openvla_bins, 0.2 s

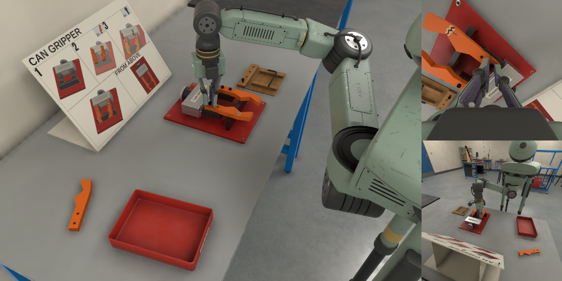R -4 -123 1009, 2 71 71, -97 19 -16, 9. Base. Camera 712, -2 -70 -71

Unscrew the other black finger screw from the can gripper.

126 129 127 126 64 64 13 128 128 128
